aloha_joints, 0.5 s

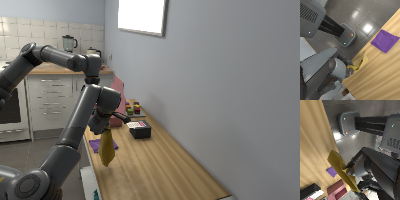R joints 71 59 -38 107 117 -85 -143, 550 -32 1058, 46 74 -50, -75 2 -66, 0, tips 15 42 124, 24 52 125, 6 53 126, -13 48 121. L joints 131 58 -98 100 134 -80 -127, 549 44 1103, 64 -21 -74, 75 -3 66, 0, tips 17 -42 123, 24 -55 124, 6 -52 125, -13 -48 121. Torso joints 535. Base. Camera 368 -857 1478, 39 86 -32, 92 -39 9
[2.292, 1.011, -1.707, 1.739, 2.332, -1.389, -2.219, 0.00, 0.017, -0.042, 0.123, 0.024, -0.055, 0.124, 0.006, -0.052, 0.125, -0.013, -0.048, 0.121, 1.246, 1.032, -0.655, 1.871, 2.047, -1.479, -2.493, 0.00, 0.015, 0.042, 0.124, 0.024, 0.052, 0.125, 0.006, 0.053, 0.126, -0.013, 0.048, 0.121, 0.535, 0.000, 0.000, 0.000]

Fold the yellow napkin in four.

[2.292, 1.011, -1.707, 1.739, 2.332, -1.389, -2.219, 0.00, 0.021, -0.070, 0.109, 0.023, -0.038, 0.116, 0.006, -0.041, 0.119, -0.013, -0.048, 0.121, 1.246, 1.031, -0.656, 1.870, 2.047, -1.480, -2.493, 0.00, 0.022, 0.077, 0.106, 0.022, 0.030, 0.115, 0.006, 0.039, 0.119, -0.012, 0.048, 0.120, 0.535, 0.000, 0.000, 0.000]
